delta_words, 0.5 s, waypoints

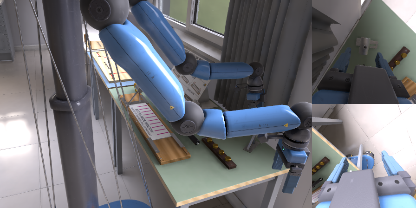R 421 577 638, 0 100 0, -9 0 -100, 94. L 506 622 1102, 19 97 -17, -67 0 -74, 70. Base. Camera 781, 2 46 89, 100 -4 0

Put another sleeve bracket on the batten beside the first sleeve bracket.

R right 0 L right 12 down 65 near 12 tipaway 0 B500500500
